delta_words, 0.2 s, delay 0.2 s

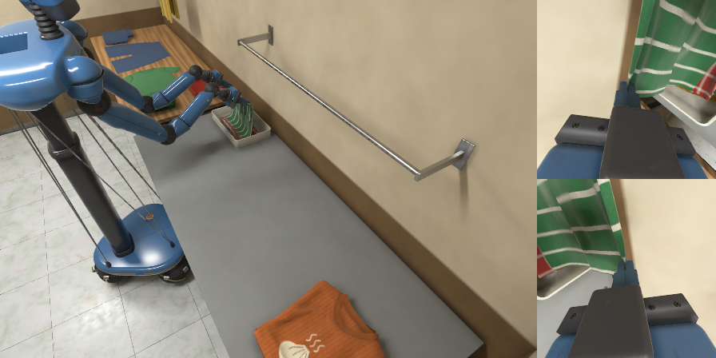R -128 887 1514, 72 56 42, 48 -83 28, 3. L -245 889 1717, 71 56 42, -49 83 -28, 3. Base. Camera 1133, -1 70 72, 100 1 0

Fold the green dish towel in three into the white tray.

R right 0 open 1 L right 0 tipaway 0 open 1 B500500500
